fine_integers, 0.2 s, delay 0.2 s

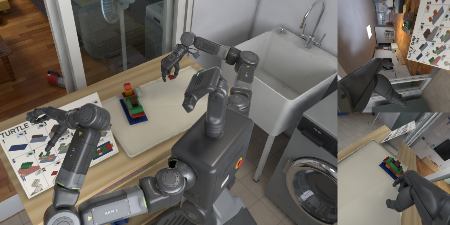R 461 -372 152, 1 -1 -100, 37 93 -1, 27, tips 15 18 124, 15 76 126, 6 44 74, -10 41 66, -22 39 59. L 425 370 412, 37 69 -62, -92 36 -15, 96, tips 15 12 123, 21 -106 124, 4 -106 125, -13 -107 122, -28 -104 102. Base. Camera -268 670 1201, 40 -57 -72, -80 -60 4
46074,-37241,15225,5962,30700,-161,2699,1519,1778,12416,1496,7577,12572,621,4378,7397,-985,4077,6611,-2154,3944,5922,42462,36992,41219,-13613,18412,4724,9600,1507,1203,12307,2108,-10567,12423,401,-10620,12530,-1251,-10690,12154,-2811,-10437,10222,0,0,0

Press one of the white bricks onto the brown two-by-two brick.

36444,-45721,12423,4381,31036,-87,2682,1449,1766,12416,1493,7554,12570,568,4384,7453,-984,3976,6583,-2147,3953,5913,42391,36951,41252,-13618,18398,4705,9600,1507,1203,12307,2108,-10567,12423,401,-10620,12530,-1251,-10690,12154,-2811,-10437,10222,-6,-5,1
